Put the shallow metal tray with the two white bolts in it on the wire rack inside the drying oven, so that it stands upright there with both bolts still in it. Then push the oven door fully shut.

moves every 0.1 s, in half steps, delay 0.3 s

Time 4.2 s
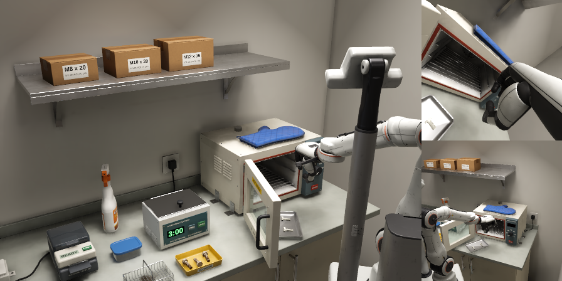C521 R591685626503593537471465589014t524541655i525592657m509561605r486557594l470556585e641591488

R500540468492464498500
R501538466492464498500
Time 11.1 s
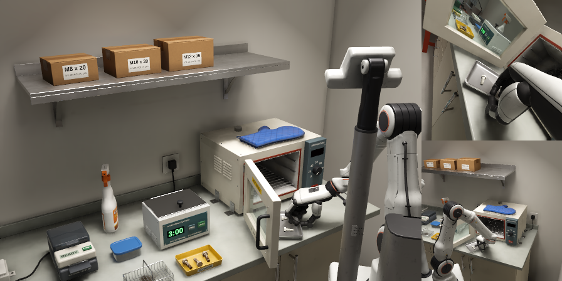C521 R584728603475597505405475519000t525558654i526577656m509562603r486557591l470556582e635596532

R503476498501500509500i504481488m500500496r500501496l500501497
R502476496m500500496r500501496l500501497
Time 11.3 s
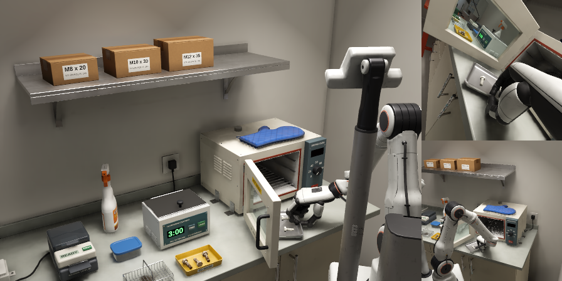C521 R584727603469595506407468518000t524558654i526577656m509561600r486557589l470556580e636596533

R502480499501500504500m500500496r500501496l500501497
Rm500500496r499501496l500501497
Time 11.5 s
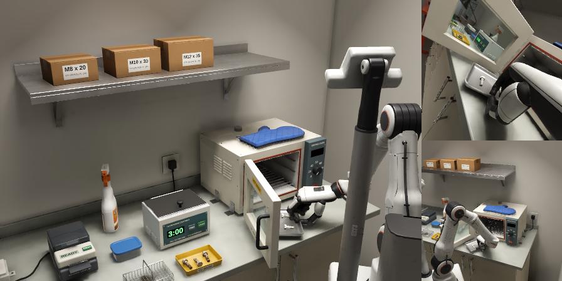C521 R584724604465593507408464518000t524558654i526577656m509561597r486557586l470557578e636596532

R502496499
R501498497500500500500m500502498r499502498l500501498
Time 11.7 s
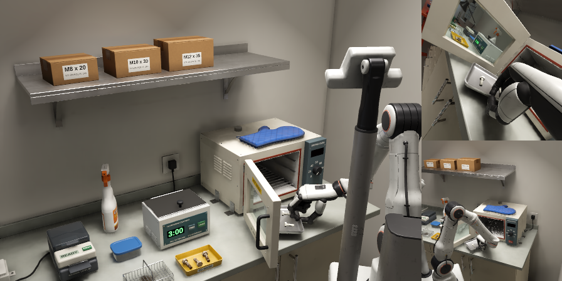C521 R584722603464593507409463518000t525558654i527577656m509562594r486558584l470558576e637595531

hold
Rm500502498r500502499
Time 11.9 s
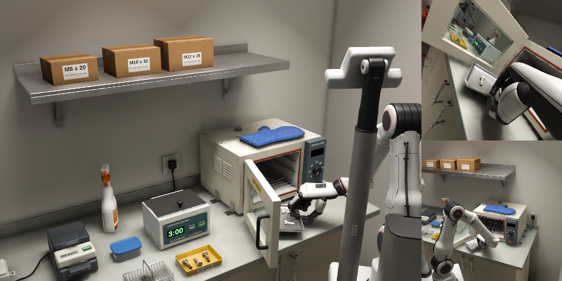C521 R584721604463592507409462518000t525558654i527577656m509562592r486558581l469558574e637595531

R502496499500502500500
R501492502498508501500
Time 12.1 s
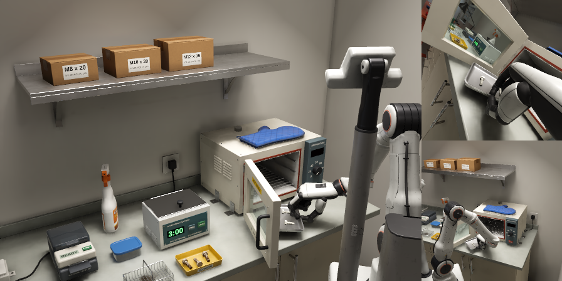C521 R584721603463593507409462518000t525558654i527577656m509563590r486559580l469559573e637595531

R499486506498518501500
R498478508497526499500
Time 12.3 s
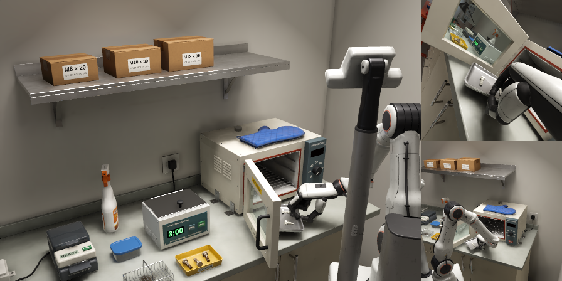C521 R584721604463593507409462518000t525558654i527577656m509564589r486560580l469559572e637595531

R497474509496532501500
R496472512499534503500
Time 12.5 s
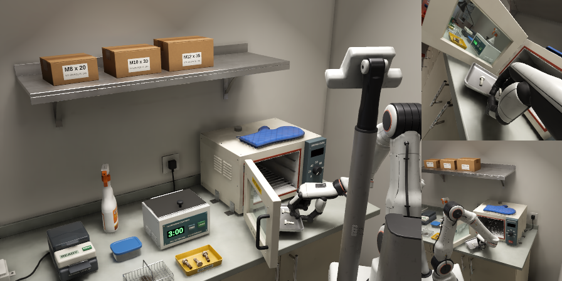C521 R584721604463593508410462522000t525558654i527577656m509564589r486560580l469559572e636594528

R496474512499532503500
R496474515501532504500
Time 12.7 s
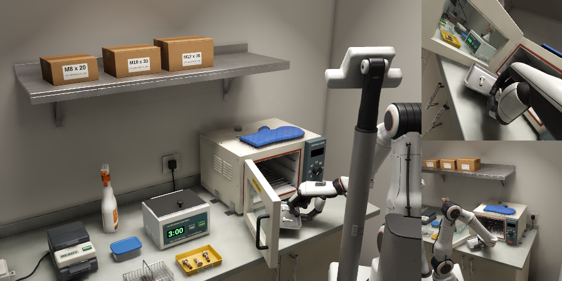C521 R583718606464593511413463533000t525558654i527577656m509564589r486560580l469559572e636593523

R495474518502534503500
R492476520504534502500
